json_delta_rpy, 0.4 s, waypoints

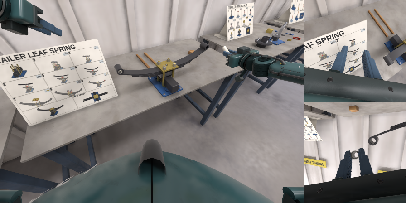R 695 -390 204, 97 11 -21, -15 97 -20, 16. L 544 334 351, 74 -14 -66, -18 -98 0, 32. Base. Head 0 48. Camera 108 0 484, 67 0 -74, 0 -100 0

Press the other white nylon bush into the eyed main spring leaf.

{"right": {"position": {"x": 39.9, "y": 40.7, "z": 18.1}, "rotation": {"roll": -20.0, "pitch": 11.0, "yaw": 11.1}, "grip": 0.00}, "left": {"position": {"x": 0.0, "y": 0.2, "z": 0.0}}, "base": {"forward": 0.1, "left": -0.1, "turn_left": 0.0}, "head": {"pan": 0.0, "tilt": -0.1}}
